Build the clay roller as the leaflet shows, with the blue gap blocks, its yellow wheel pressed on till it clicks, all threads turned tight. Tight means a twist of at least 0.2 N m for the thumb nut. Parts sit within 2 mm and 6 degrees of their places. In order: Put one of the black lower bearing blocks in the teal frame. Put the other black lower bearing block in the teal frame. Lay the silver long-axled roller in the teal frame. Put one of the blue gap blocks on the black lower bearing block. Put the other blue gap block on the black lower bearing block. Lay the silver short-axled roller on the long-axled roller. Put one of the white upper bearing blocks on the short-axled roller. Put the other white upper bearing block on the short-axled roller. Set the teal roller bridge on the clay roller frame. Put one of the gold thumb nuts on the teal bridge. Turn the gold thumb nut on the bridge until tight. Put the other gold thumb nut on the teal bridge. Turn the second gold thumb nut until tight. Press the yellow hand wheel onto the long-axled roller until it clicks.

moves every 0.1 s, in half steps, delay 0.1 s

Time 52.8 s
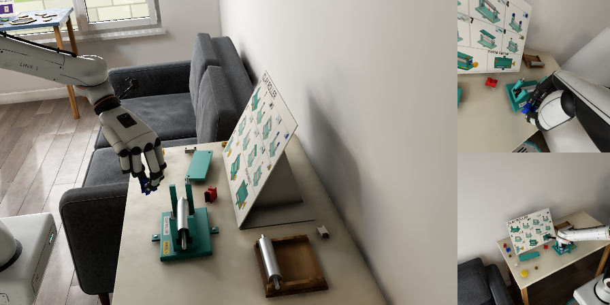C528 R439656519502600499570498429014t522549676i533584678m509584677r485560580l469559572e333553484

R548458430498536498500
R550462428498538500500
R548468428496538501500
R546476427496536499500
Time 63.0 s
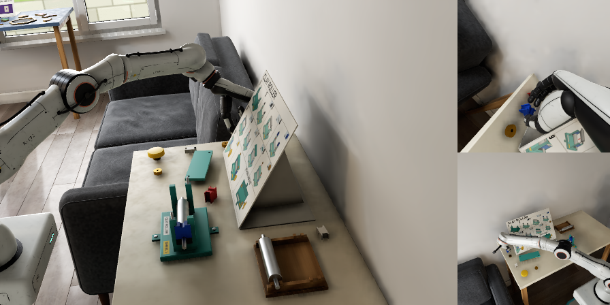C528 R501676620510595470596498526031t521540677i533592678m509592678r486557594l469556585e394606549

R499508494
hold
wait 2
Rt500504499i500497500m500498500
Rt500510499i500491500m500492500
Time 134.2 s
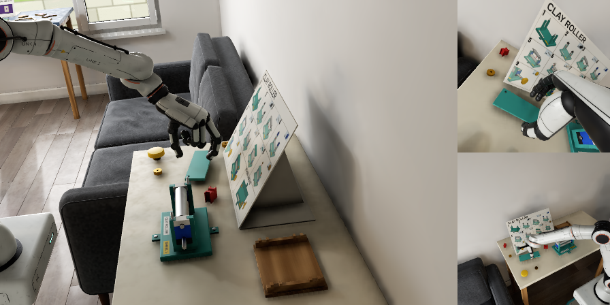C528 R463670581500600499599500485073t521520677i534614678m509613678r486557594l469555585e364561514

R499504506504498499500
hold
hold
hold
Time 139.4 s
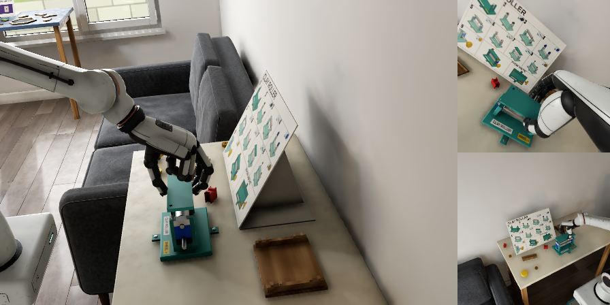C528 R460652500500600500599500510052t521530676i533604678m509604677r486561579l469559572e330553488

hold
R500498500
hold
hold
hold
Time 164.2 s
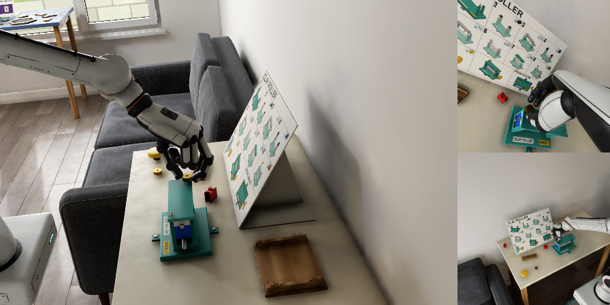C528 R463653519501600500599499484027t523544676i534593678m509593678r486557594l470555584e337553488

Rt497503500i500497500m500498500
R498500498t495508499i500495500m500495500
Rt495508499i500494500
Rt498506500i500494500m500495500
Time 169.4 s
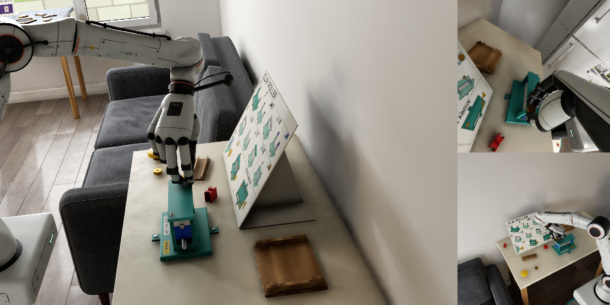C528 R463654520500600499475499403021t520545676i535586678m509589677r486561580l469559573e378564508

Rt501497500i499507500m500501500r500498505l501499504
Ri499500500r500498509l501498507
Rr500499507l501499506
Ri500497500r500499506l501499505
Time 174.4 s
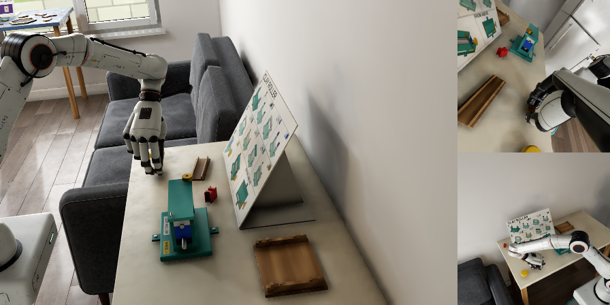C528 R434678581500600499484499401016t521548676i533585678m509585677r486558585l470558577e376578538

R505442460500496500500i499495498m500495498r499501496l500501497
R511446435500492500500
R517450416500488500500
R519454405498488500500t500510497r500502498l500501498
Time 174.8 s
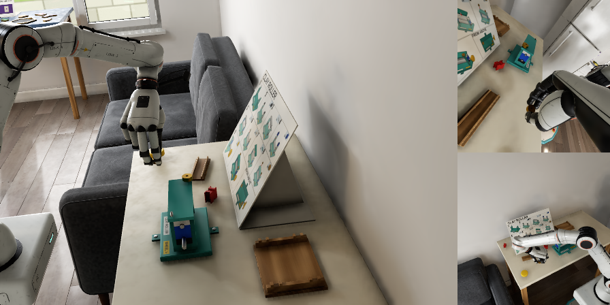C528 R436666570500600499489499401016t522548676i533585677m509585677r486559581l469559574e373571530

R517454401498488500500
R517456401498488500500
R519460403498488500500
R520466399496490499500
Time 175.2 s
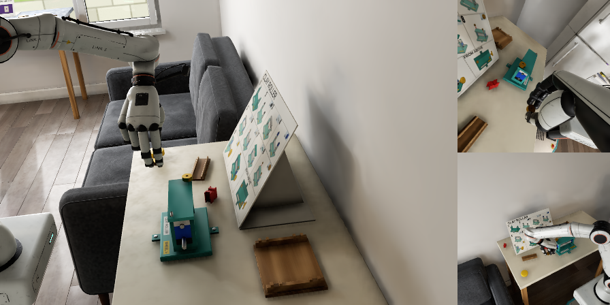C528 R440657549499600500499500400016t521548676i533585677m509585677r486560580l469560572e366562516

R520472397496492499500
R518478397498492500500
R520480397498492500500
R522478394498492498500
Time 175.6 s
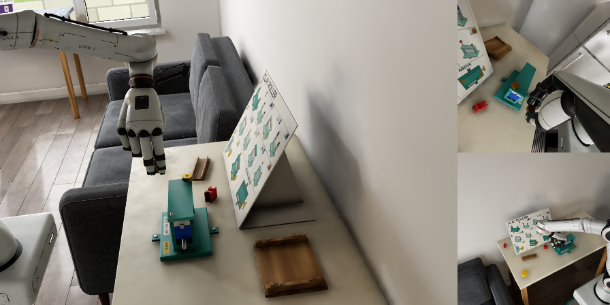C528 R444652527499600500506500400016t521548676i533585677m509585677r486560580l469560572e359557504

R522480396496490499500
R522480398496490499500
R527480400498490498500
R530478397498488498500
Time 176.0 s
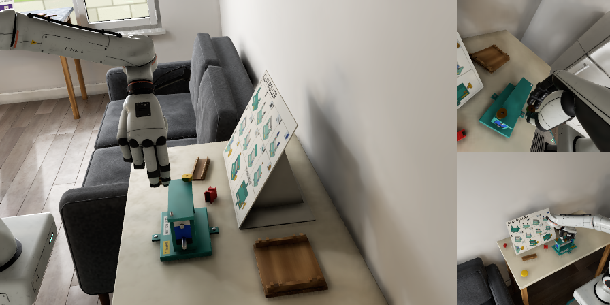C528 R449647505499600500514500401016t521548676i533585677m509585677r486560580l469560572e352554495

R529482401498488498500
R527494412498488498500
R523506427496490499500
R513518461
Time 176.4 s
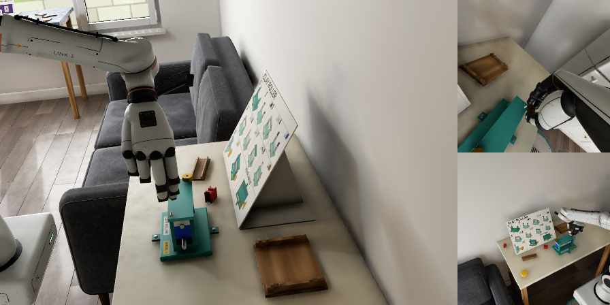C528 R456645485499600500523500403016t521548676i533585677m509585677r486560580l469560572e347553491

R504526487
R500522500497500496500
R500510500
hold
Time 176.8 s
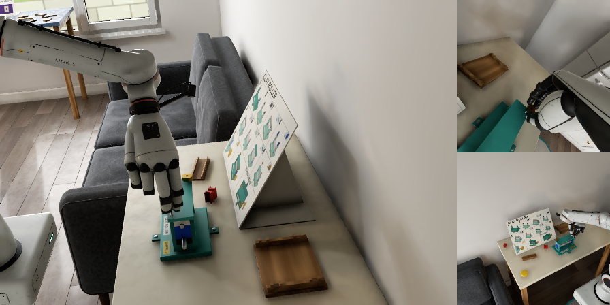C528 R457650481499600498524499403016t521548676i533585677m509585677r486560580l469560572e349554491

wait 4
R498500500
hold
hold
Rt499509498i500496499r499501499
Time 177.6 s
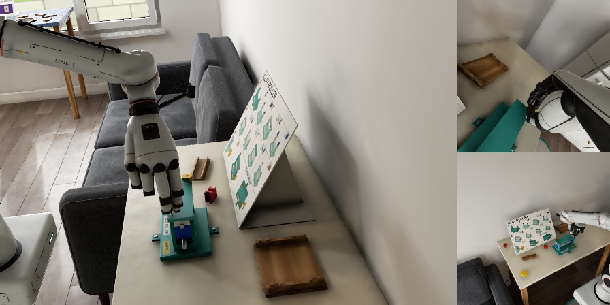C528 R457650482500600498524498403016t521548676i533585677m509585677r486560580l469560572e349554491

hold
hold
R500500500500500502500
R500502500498500502500t500506499i499498500m499496499
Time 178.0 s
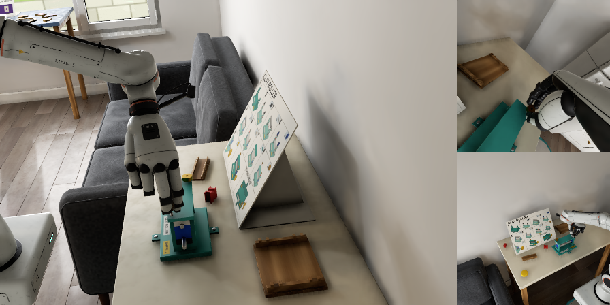C528 R457650482500600498524498403016t521548676i534585677m509585677r485561579l469560572e349554491

R500504500498500502500
R500506500498500502500t500506498m500496498
R500508500
R500508500
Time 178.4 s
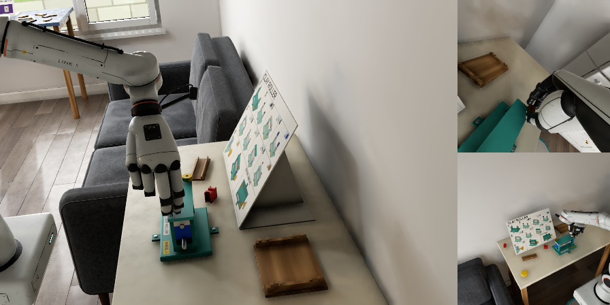C528 R457651482498600497524498403016t521547677i534585678m508585678r485561579l469560572e351554491

R498508498
R498508498
hold
hold
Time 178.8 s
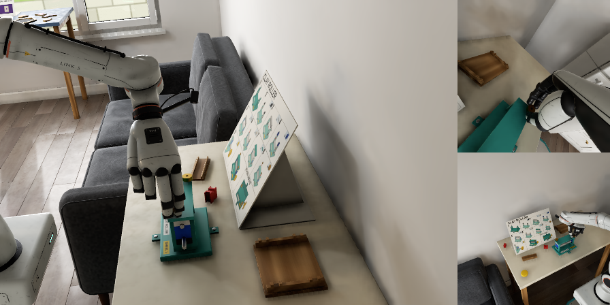C528 R457653482498600497524498403016t521548676i534585678m509585677r485561579l469560572e351554492

Rt500505499m500497499
Rt500502500i500499500m500499500
Rt500499500i500501500m500501500
Rt500499500i500501500m500501500
R500502500t500498500i500502500m500502500
Rt500497500i500503500m500502500
Rt500494500i500507500m500506500r500499502l500499502
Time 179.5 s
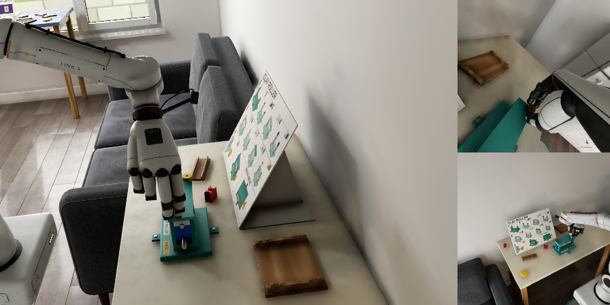C528 R457653482498600497524498403021t521546676i534587678m509588678r485561579l469560572e352554492

R498498498m500506500l501496504
Rt501497500i500503500m500504500r500497509l501498506
Rm500501500r500498506l502497505
R504498497l501499507
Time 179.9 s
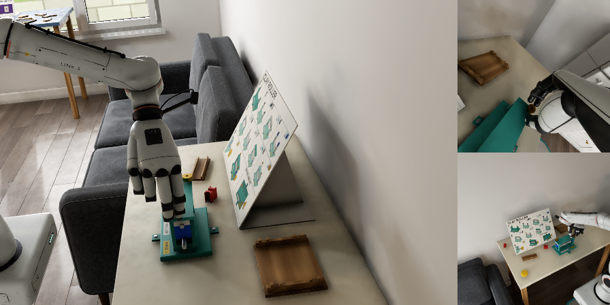C528 R457653482498600497524498403032t521540676i534593678m509594678r485558586l469557577e351554492

R520496484497500496500r500500503
R533496472497500492500l500501504
R528498462r500500503l501500503
R513498457r500500503
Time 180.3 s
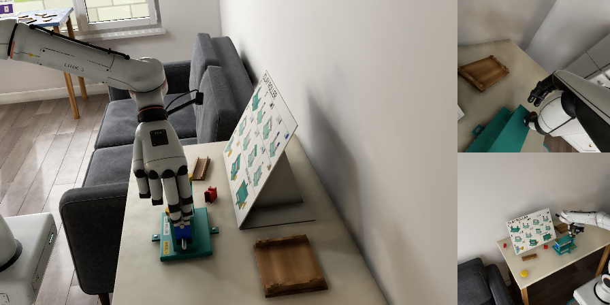C528 R462653478501600496524496403035t522536677i534593678m509593678r486558590l469556583e354554492

R492498457t499505499r500500503
R473498464t497506499
R458500483t493506499r500499502
R454500504t489502499
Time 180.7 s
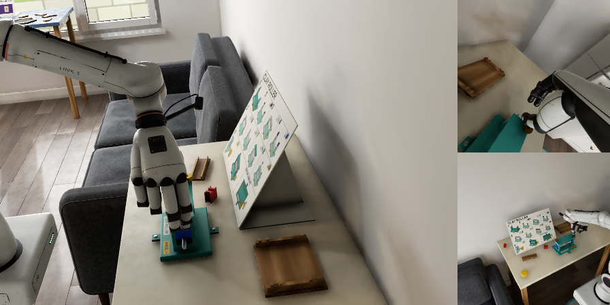C528 R461653470501600496523496403029t528543676i534593678m509593678r486558593l470555585e352554491

R465498529498498500500t491497500r500500501
R481500542t494493501
R504500542t498491502
R524502532t501490503
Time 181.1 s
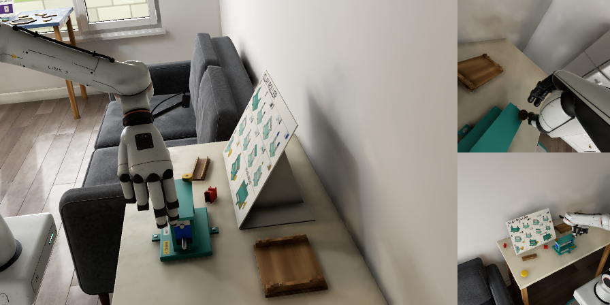C528 R455653476502600495524494403026t515546675i534593678m509593678r486557594l470555585e346553490

R537502516t505491502
R540500495t509496501
R532500474t509501500
R515500459t507506500
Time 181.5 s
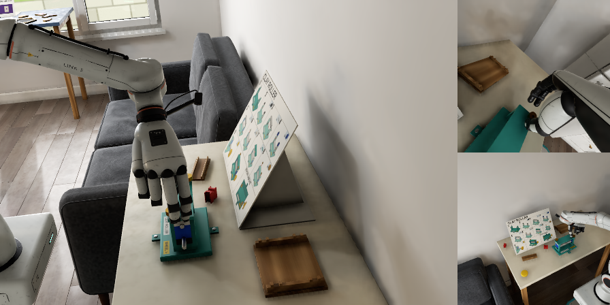C528 R462653478501600495524495403041t518531678i534593678m509593678r486557594l470555585e353554492

R492498457t504509499
R473498464t500510499
R461498485t495509499
R454498504t491506499
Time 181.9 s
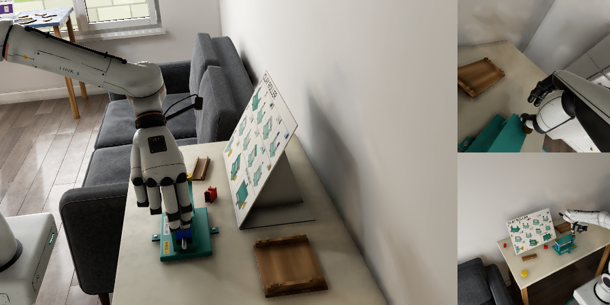C528 R461653470501600495524495403031t532541677i534593678m509593678r486557594l470555585e352554491

R462498527t489500500
R479502540t491494500
R504500544t494488502
R525500536t500486502
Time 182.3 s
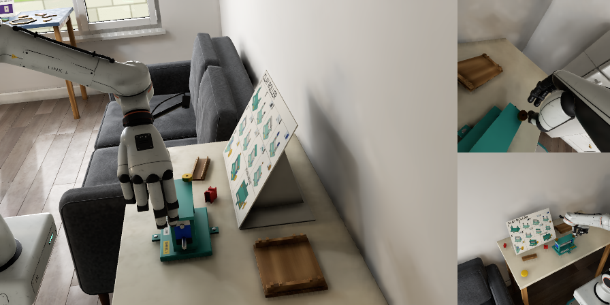C528 R455653475502600495524494403022t516550674i534593678m509593678r486557594l470555585e346553490

R538502518t504488503
R542504496t509493502
R530502474t510499501
R515500459t508504500
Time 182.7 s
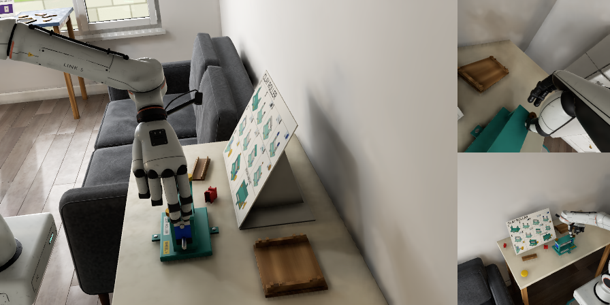C528 R462653478501600495524495403041t518531677i534593678m509593678r486557594l470555585e353554492

R492498457t504508499
R473500464t500510499
R461498485t495509499
R454500504t491507499
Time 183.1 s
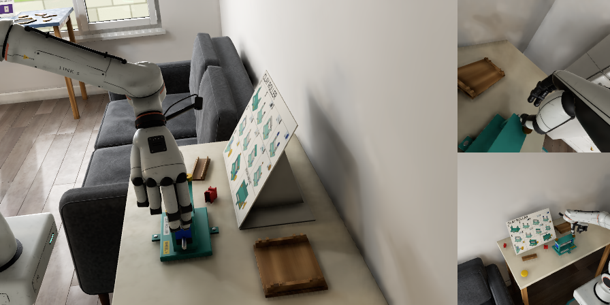C528 R461653470501600495524495403033t533539677i534593678m509593678r486557594l470555585e352554491

R462498527t489500500
R479500540t491494501
R502500544t492487502
R523500536t498485503
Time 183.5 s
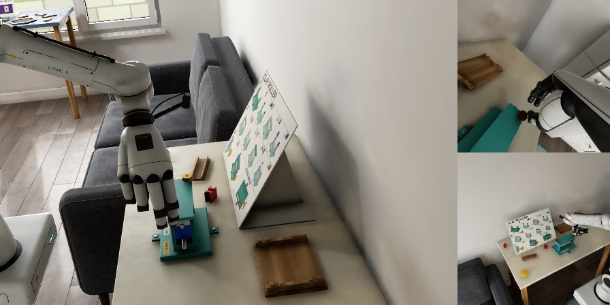C528 R455653475502600495524494403021t517551674i534593678m509593678r486557594l470555585e346553490

R538502518t503486503
R542504496t508490503
R532504474t510497501
R515502461t509503500
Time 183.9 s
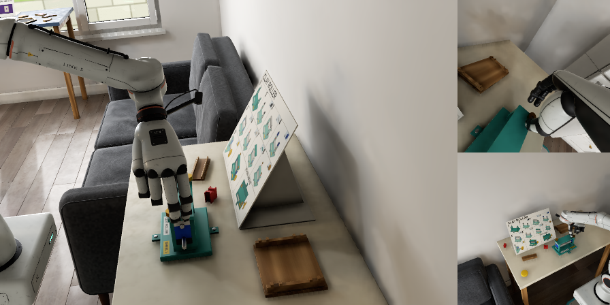C528 R462653478501600495524495403041t517530678i534593678m509593678r486557594l470555585e353554492

R492500457t505507499
R473500464t501510499
R462500480t496510499
R459500495t492509499
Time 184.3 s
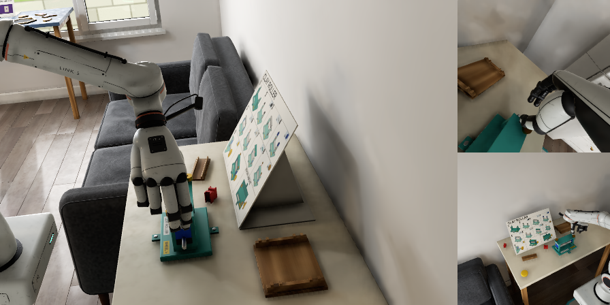C528 R461653470501600495524495403035t534537677i534593678m509593678r486557594l470555585e352554491

R467498506t489502500
R483500509t490498500
R491502508t491494500
Rt493493501
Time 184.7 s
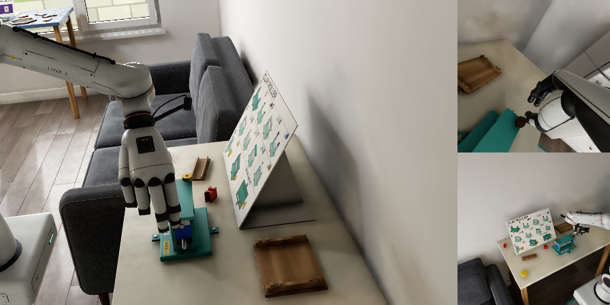C528 R456653471502600495524495403026t521546676i534593678m509593678r486557594l470555585e347553490

Rt500496501
Rt503498501
R498498502
R491498520t504499500
R489498539
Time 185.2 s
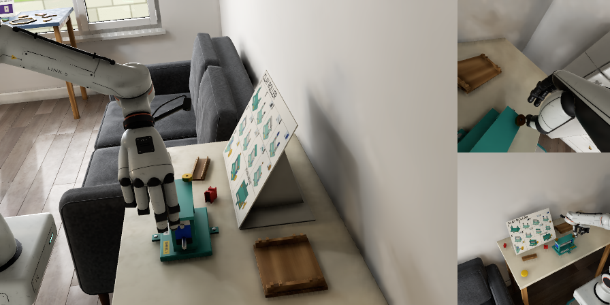C528 R455653471501600495524495403031t519541677i534593678m509593678r486557594l470555585e347553490

R506500546t504496501
R524502540t504495501
R521504527506500501500t505496501
R508506513511500502500
